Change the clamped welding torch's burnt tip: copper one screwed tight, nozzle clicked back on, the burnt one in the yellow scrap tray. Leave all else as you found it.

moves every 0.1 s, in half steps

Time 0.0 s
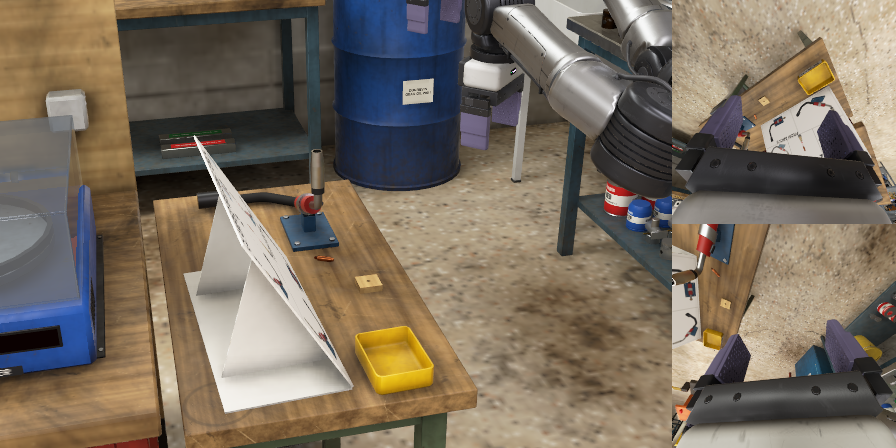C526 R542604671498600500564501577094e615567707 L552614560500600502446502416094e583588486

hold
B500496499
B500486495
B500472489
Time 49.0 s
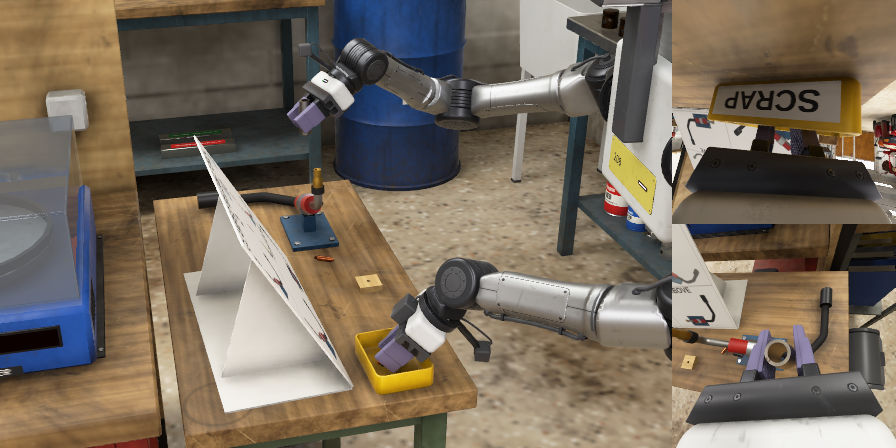C526 R477653680426556462455500589024e565667744 L515697542438577514479500402021e607645487

hold
hold
L500474500
L501448506501500502506
L500440533500500504500
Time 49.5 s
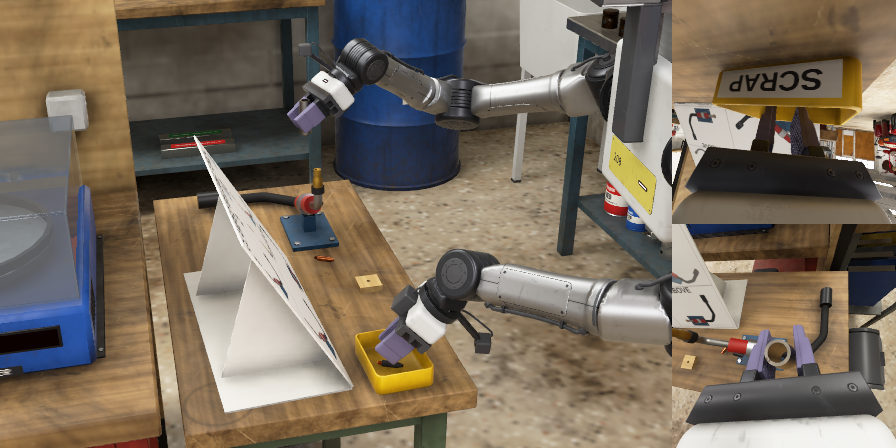C526 R477653680426556462455500589024e565667744 L515692543437577514479500402021e607644486

L498450567500502504500
L498466600501502506500e443496529
L498480623504502509500e428502540
L499488629504502509500e420510551
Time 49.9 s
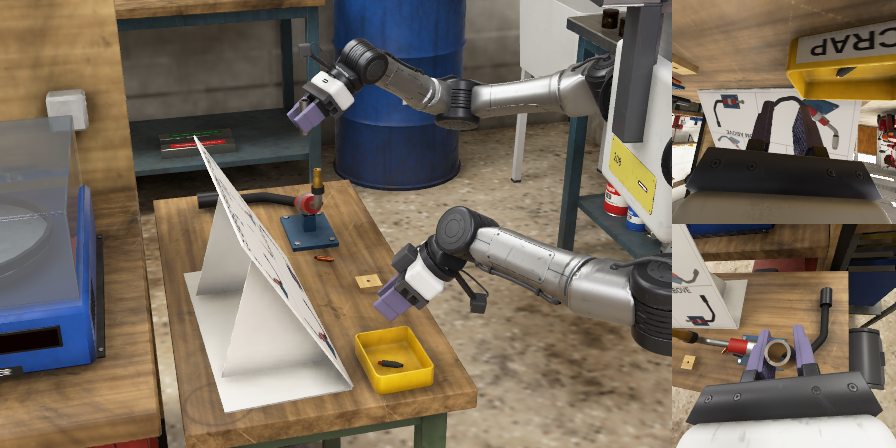C526 R477653680426556463455500589024e565667744 L514684562434573515478500403027e596643492

L496492628502502510500e417518559
L487494628502502510500e412520572
L478498627502502510500e412516581
L465502623503502512500e418522589
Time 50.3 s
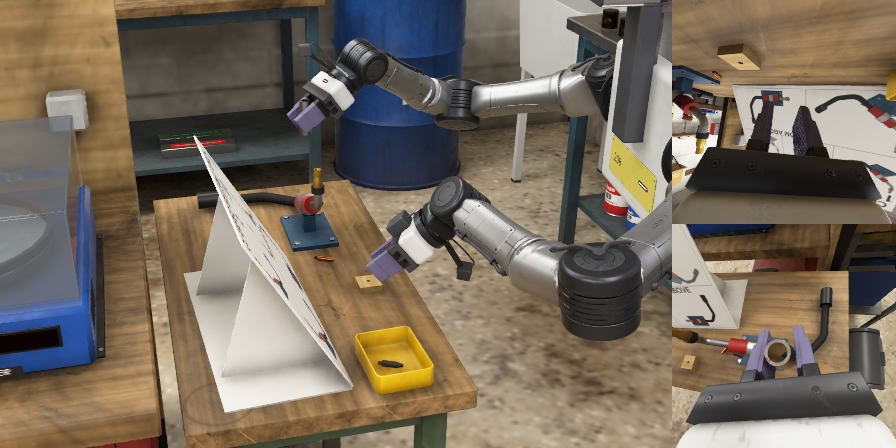C526 R477653680426556463455500589024e565667744 L512683590429568518476500403027e578647507

L454508619503502512500e425526595
L444514615503502512500e432526600
L436520608503502512500e441522601
L430524601502502510500
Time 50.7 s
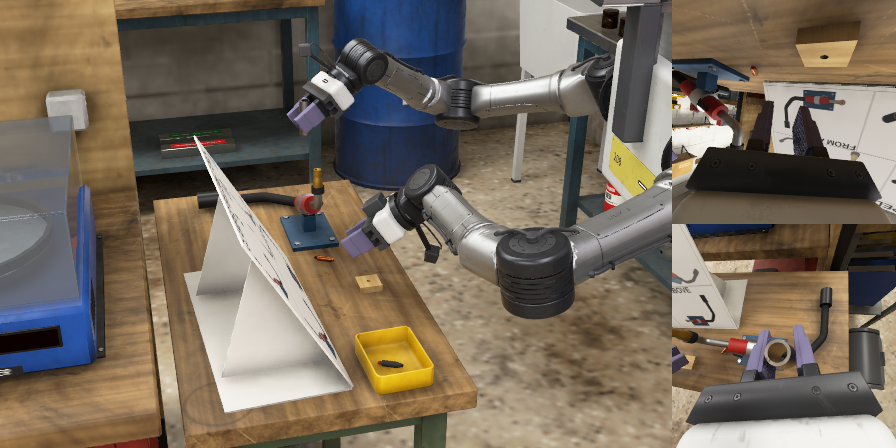C526 R477653680426556463455500589024e565667744 L500686614424562520475500403027e563652528

L432530591502502510500
L448536562502502508500
L463540530
L480526505
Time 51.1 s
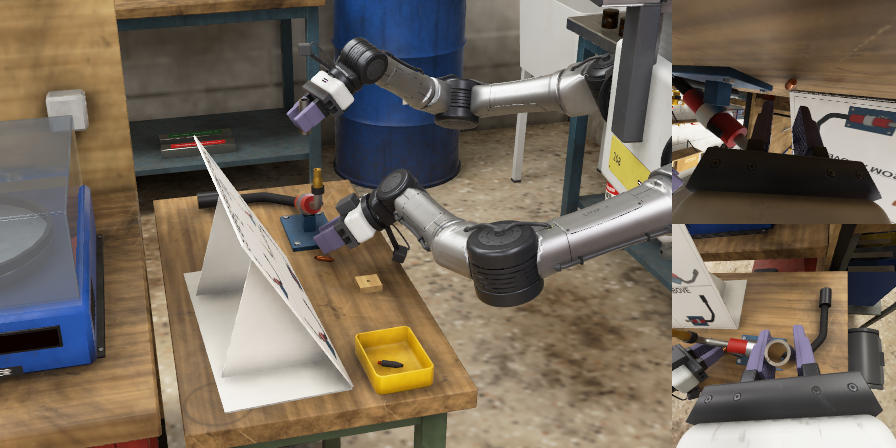C526 R477653680426556463455500589024e565667744 L489693629421557522474500403027e557658544

L492512497
hold
hold
hold
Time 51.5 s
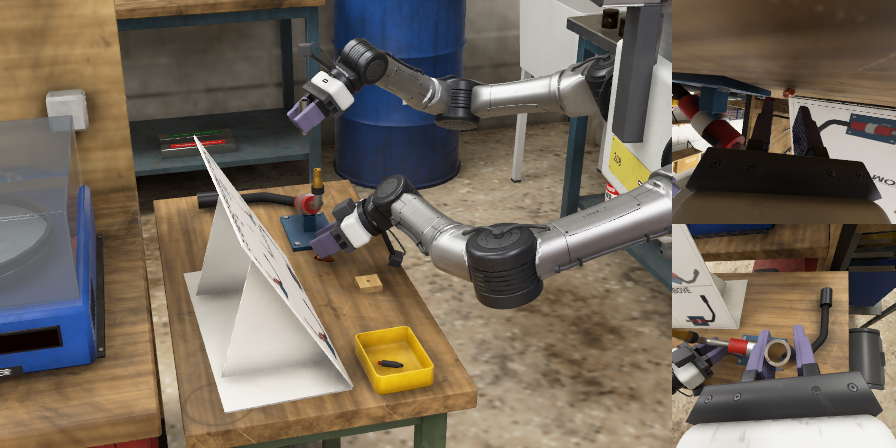C526 R477653680426556462455500589024e565667744 L488694629421557522474500403027e557659545

L495508498500500500496
L492514497500502500500
L493518499
L496518500
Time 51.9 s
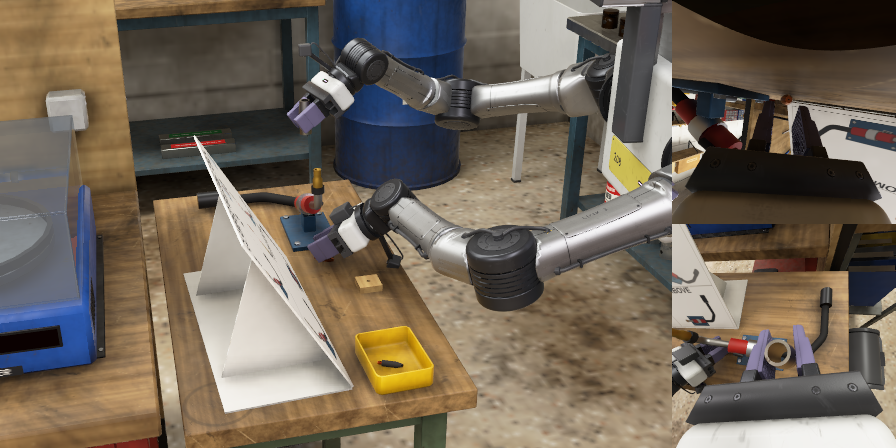C526 R477653680426556462455500589024e565667744 L486697629421557522473500404023e558660545

L500512500
L500504500
hold
L500502500500500500477
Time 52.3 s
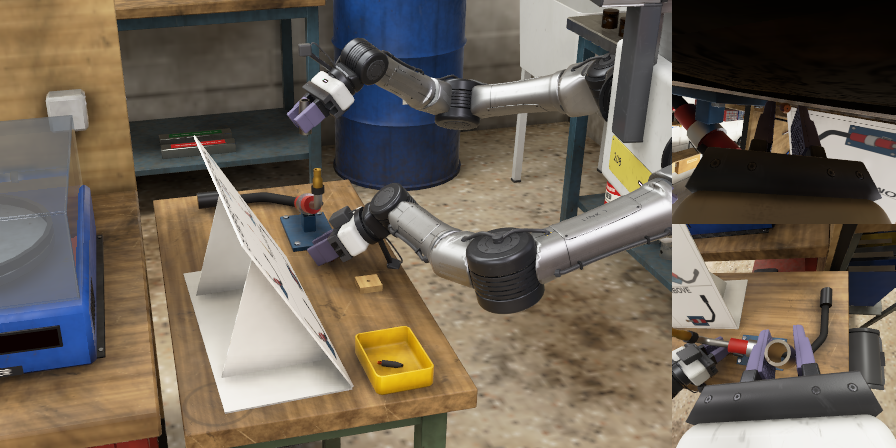C526 R477653680426556462455500589024e565667744 L486698629421557522473500404023e558661545

hold
hold
hold
hold
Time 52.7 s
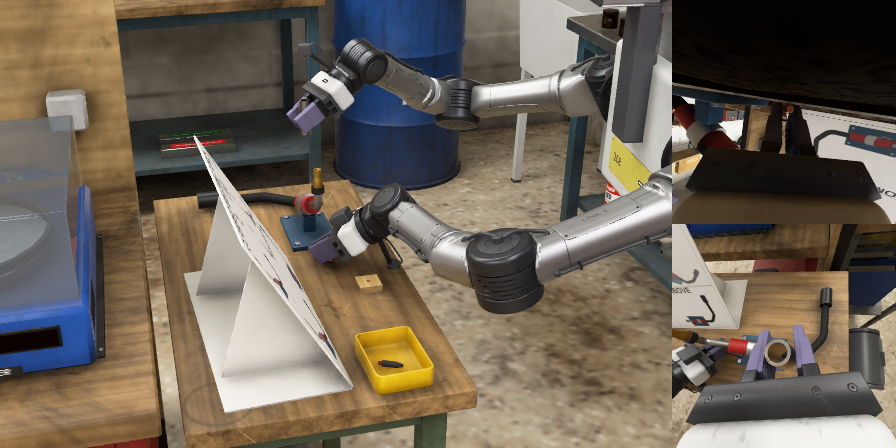C526 R477653680426556463455500589024e565667744 L486698629421557522473500404008e558661545

hold
L508480494490504498500e495470494
L519456484475510499500e491442486
L539438466447524496500e492408477
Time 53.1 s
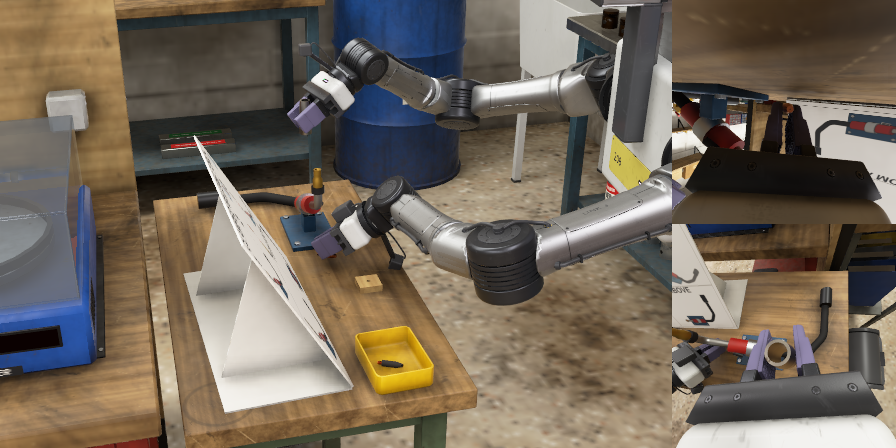C526 R477653680426556463455500589024e565667744 L488694627422559520470492405008e557655544

Re498504496 L559438452421536491500e493380477
Re498506496 L565434450409546485500e498366486
L561432456406552483500e504368500
L544428475408558479500
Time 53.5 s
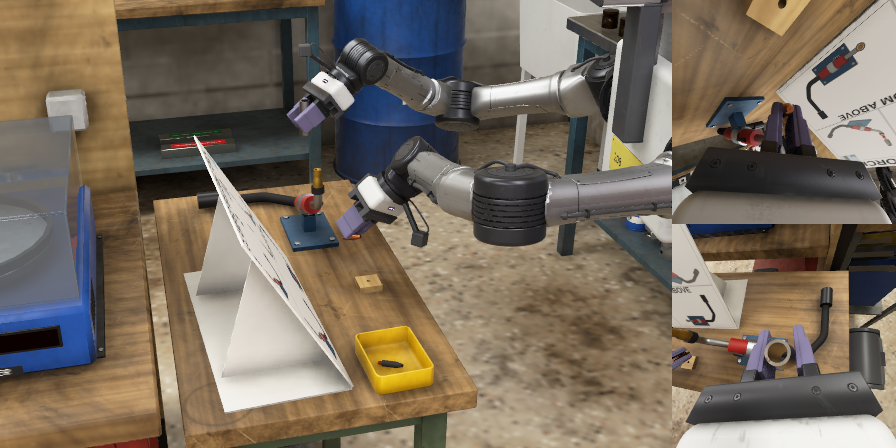C526 R477653680426556462455500589024e564668744 L501680617431573502441445441008e557629540

L521430497411562475500
L497430517415564474500
L482428533420568471500
L468428546426570469500
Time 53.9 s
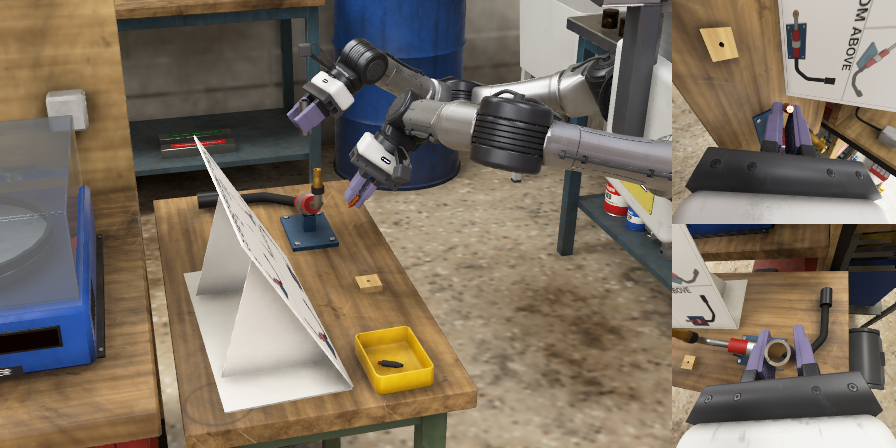C526 R477653680426556463455500589024e564667744 L502665619442580483418444513008e557609553

L459432554429572467500
L454436557433570465500
L456442556437568465500
L469476541455550475500
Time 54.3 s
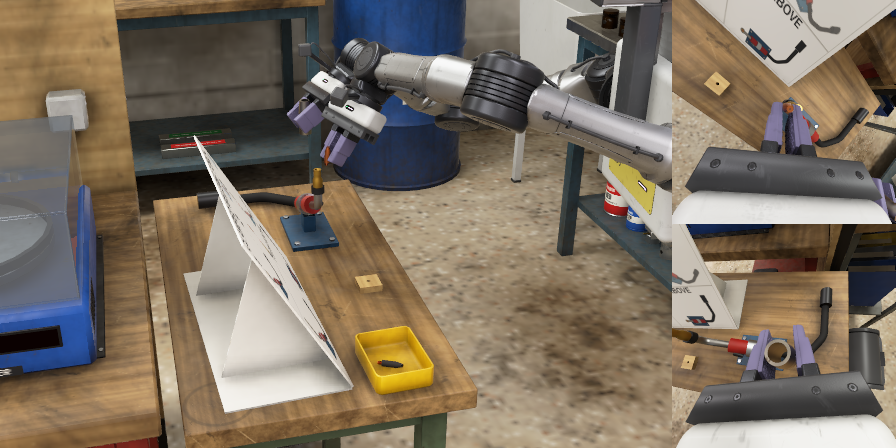C526 R477653680426556463455500589024e564667744 L493651631452582470432487572008e557603576

L483514521475528485500
L494524505490512494500
L498510501
hold
